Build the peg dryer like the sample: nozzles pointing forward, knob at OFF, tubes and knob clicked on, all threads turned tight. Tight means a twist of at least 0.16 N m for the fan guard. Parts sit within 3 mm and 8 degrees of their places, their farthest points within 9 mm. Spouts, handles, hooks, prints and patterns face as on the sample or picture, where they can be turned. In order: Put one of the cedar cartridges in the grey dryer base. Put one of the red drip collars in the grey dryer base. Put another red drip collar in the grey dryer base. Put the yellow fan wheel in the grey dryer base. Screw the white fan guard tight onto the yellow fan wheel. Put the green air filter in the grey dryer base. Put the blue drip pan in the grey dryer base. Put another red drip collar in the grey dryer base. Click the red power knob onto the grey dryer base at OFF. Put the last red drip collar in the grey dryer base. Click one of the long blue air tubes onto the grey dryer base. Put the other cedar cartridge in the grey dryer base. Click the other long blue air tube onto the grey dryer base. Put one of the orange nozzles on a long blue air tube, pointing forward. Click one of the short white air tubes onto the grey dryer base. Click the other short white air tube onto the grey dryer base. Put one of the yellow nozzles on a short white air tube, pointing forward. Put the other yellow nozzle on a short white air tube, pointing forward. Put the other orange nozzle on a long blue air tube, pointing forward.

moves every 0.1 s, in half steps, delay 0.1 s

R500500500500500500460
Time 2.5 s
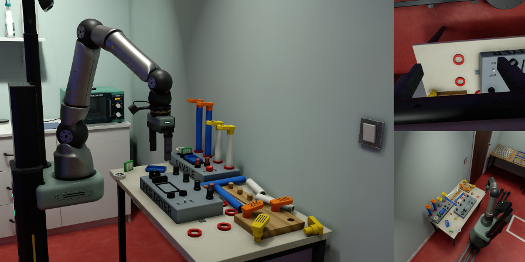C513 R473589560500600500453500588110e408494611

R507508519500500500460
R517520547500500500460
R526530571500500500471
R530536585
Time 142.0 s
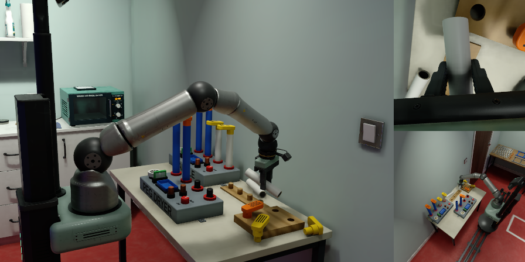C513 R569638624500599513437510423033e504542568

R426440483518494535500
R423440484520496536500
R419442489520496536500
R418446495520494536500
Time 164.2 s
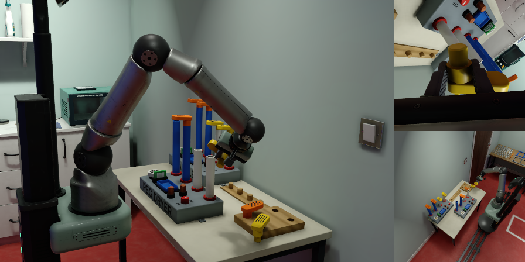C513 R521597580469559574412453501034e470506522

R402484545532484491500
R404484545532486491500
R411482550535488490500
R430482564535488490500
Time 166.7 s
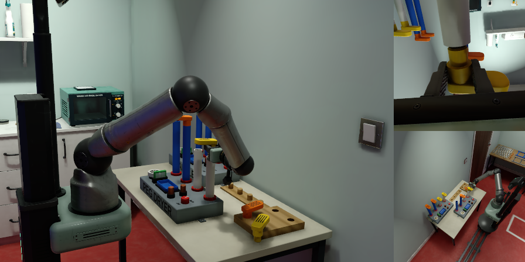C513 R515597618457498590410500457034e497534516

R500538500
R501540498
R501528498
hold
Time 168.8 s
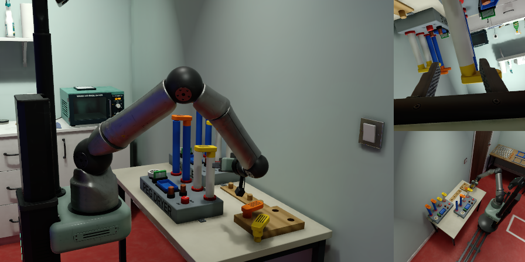C513 R526610598461532586408481465057e493527518

R524524463466508502500
R526522464466510502500
R526524464465510499500
R526524464465512499500
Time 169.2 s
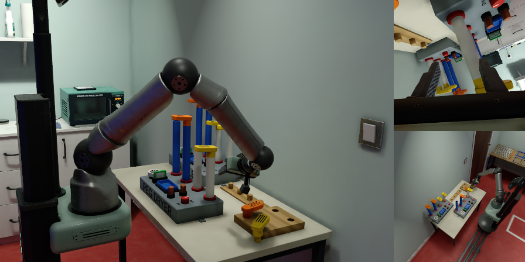C513 R532616589466556576406471479057e489520525

R526524462466514500500
R527524462467514498500
R527524462465514497500
R526524464465516497500
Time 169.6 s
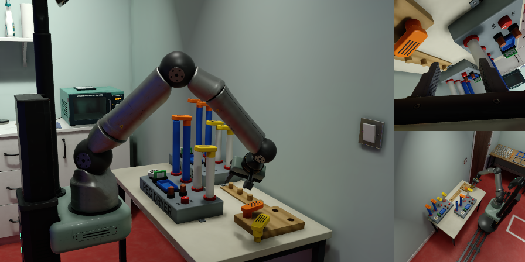C513 R537621582473572564405469495057e488518529

R526524462468516496500
R527522462468516494500
R527524462468518494500
R526524462468518494500
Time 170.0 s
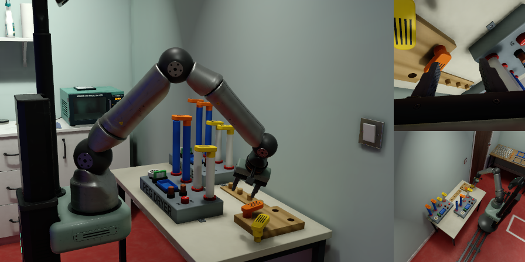C513 R543626573482586547405472514057e486516536

R526524462469518492500
R526524464469518490500
R525526466469520490500
R525530466470520489500
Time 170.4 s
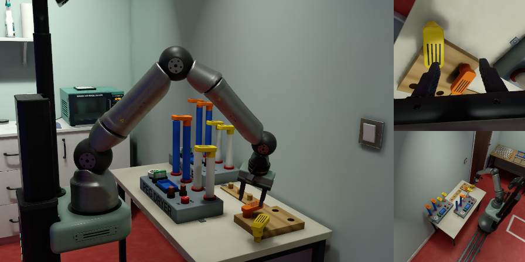C513 R549631565492596527407483533057e486515543

R522534469470520489500
R518532476474518490500
R511520487483510493500
hold
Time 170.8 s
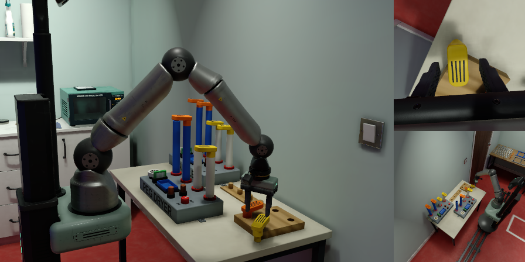C513 R554638559502600507412499548057e487516552

hold
R499500502500500500500
R499506502
R503534511500502500500
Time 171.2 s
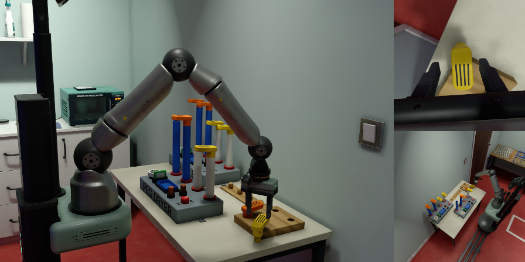C513 R554639558504600504413501549057e487517553

R507562519498504499500
R505560516498504499500
R503540505
R500520500
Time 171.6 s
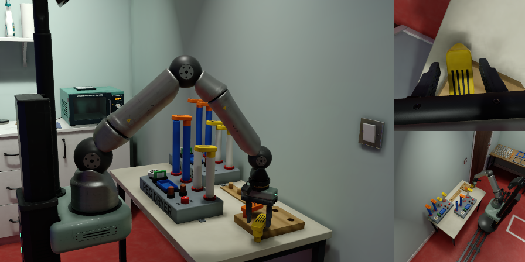C513 R555649561504600503414502551057e493522556

R500508500
hold
R500500500500500500470
hold
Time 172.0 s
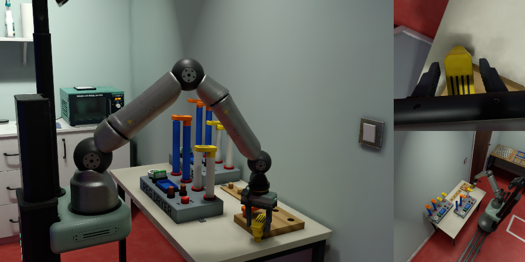C513 R555652561504600503414502551057e494524556

hold
hold
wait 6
R501464509500492500500
R502428520500482500500
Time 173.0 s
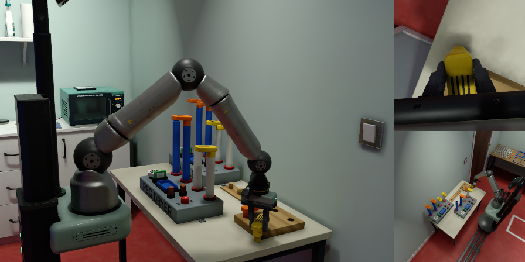C513 R555651561504600503414502551037e493522556

R506410542501472498500e458460514
R510412562501466498500e461466519
R510414570498464499500
R509418572496462499500
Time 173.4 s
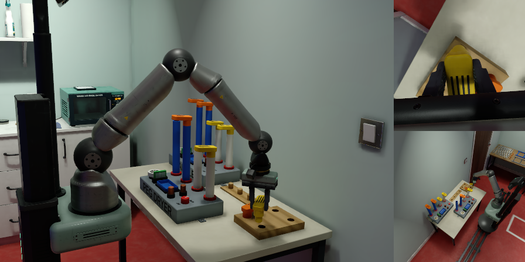C513 R556634569504600503406503534037e486516559

R510422576497462501500
R511426579497462501500
R511426579498462499500
R511426579498464499500
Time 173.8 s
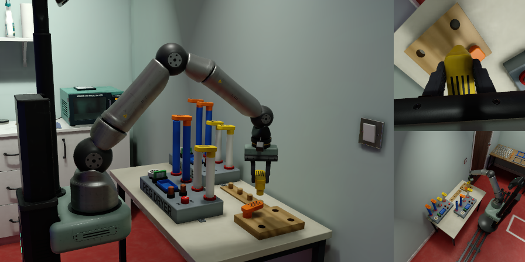C513 R559617585503600502400503506037e481513562

R511426579498464499500
R511426579497464501500
R502426580499462502500
R494430580500462500500
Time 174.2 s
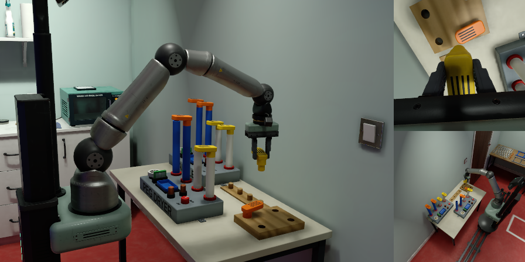C513 R561600603503600501403503478037e481514567

R476436578498462499500
R457444577498464499500
R435458568500464500500
R415474557499462502500
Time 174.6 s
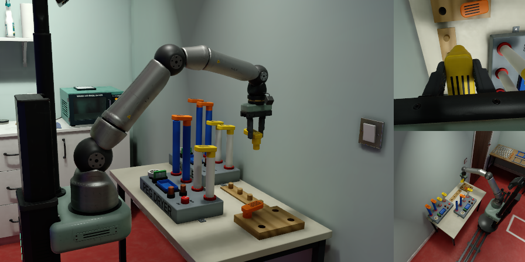C513 R556586620502600501413503451037e479514572

R403488543499462502500
R397500535497464501500
R393506527497464501500
R393510527499462502500
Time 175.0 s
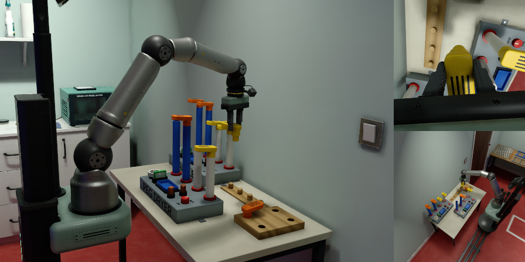C513 R535583631502600500430501428037e468506572

R395512526499462502500
R397518527499464502500
R407530523499466502500
R425536518499462502500
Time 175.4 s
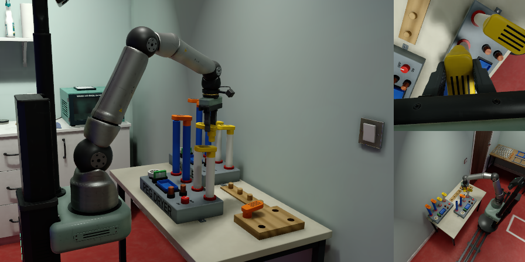C513 R512586636501600500454500411037e457501569

R459524510500436500500
R487508502500408500500
R501502498499396502500
R502500501499400502500
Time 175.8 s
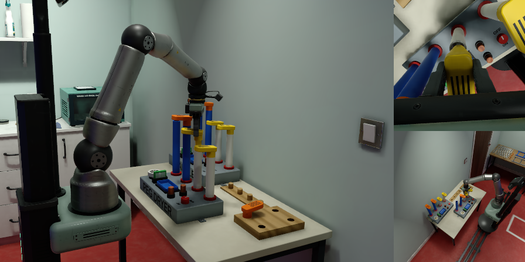C513 R502591639501600500510500401037e456500568

R500500500500438500500
hold
R500500500
R502498501500500500500
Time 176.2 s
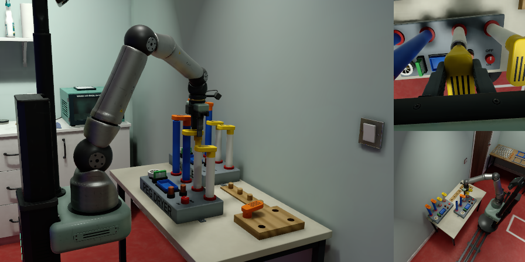C513 R502591639500600500546500411037e457500567

hold
R500502500
R498516499499500502500
R498530499
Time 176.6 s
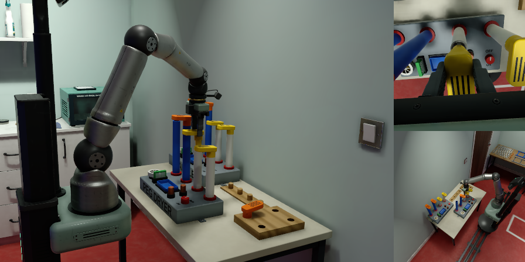C513 R502591639500600500546500411037e458500567

R500534500499498502500
R500532500
R500536500
R500540500
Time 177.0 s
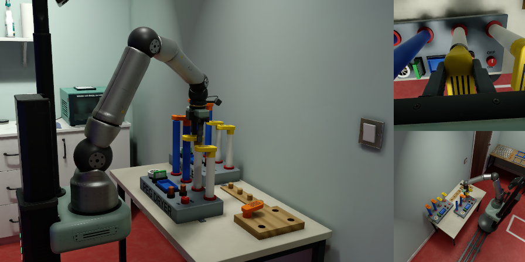C513 R502597639499600499547500412037e460502568

R500530500
hold
R500514500
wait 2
R500508500
R500502500500500500511
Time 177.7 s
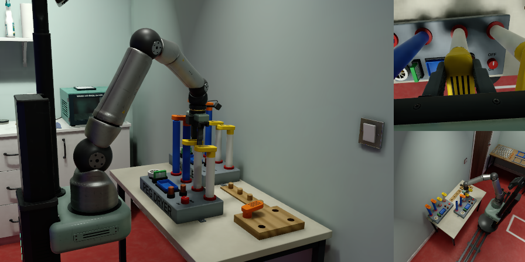C513 R502601639499600499547500412037e461502569

R500500500
hold
hold
R500492500
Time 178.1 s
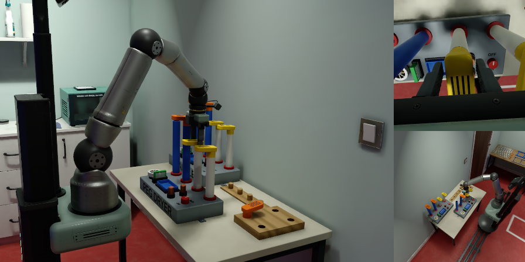C513 R502601639499600499547500412048e461502569

R502464501
R511434499
R542432499
R576444497500500500512
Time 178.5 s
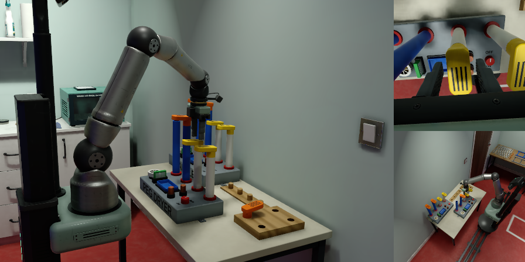C513 R504591639499600499547500412048e459501568

R598464495500498500500
R603480492
R605498487
R601512477
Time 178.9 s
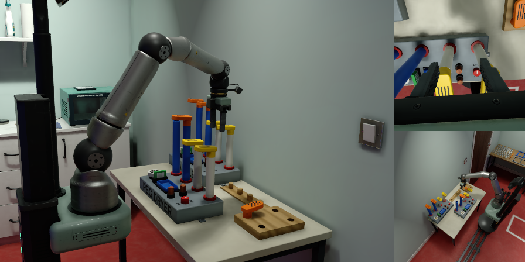C513 R528585637499600499548500412060e471508569

R592532468500498500500e546534506
R580550458
R564564449501498498500
R551572443
